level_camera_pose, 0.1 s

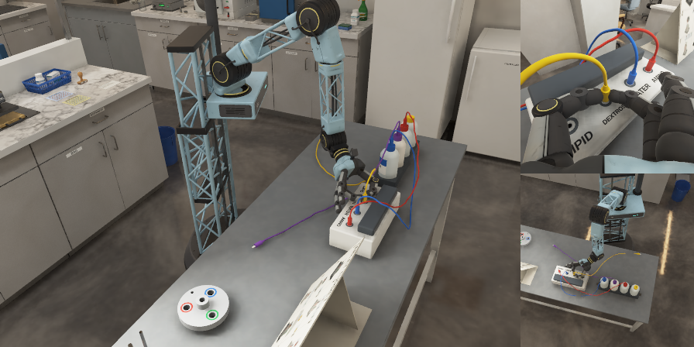R 310 939 1236, 28 39 -88, -95 2 -30, 7, tips 0 -19 158, 30 95 177, 0 11 161, -30 95 176. Base. Camera 1039, -3 55 83, 100 6 0
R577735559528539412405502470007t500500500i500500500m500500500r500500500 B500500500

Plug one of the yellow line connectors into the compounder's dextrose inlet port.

R577737559528539412405502470000t500524483i500499500m500463469
